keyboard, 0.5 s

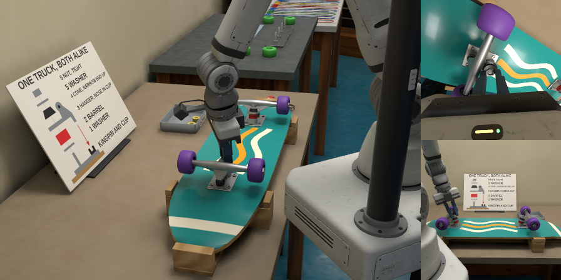R 21 534 1049, 7 97 25, -25 -23 94, 18. Base. Camera 1489, -1 43 90, 100 3 0

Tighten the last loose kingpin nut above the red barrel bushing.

> a1 r9 w1 k2 q30 l8
